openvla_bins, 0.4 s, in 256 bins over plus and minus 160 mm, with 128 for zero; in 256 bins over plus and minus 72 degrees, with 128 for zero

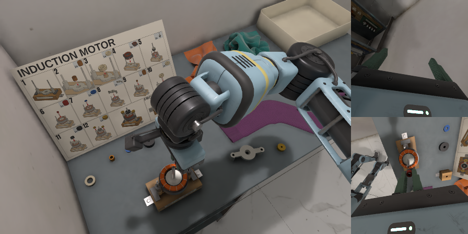R 6 97 532, 0 54 84, -49 -73 47, 15. L 168 797 505, -60 20 78, -33 82 -46, 110. Base. Camera 1507, 0 -54 -84

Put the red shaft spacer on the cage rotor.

122 132 128 128 128 128 15 128 128 128 128 128 128 255 128 128 128
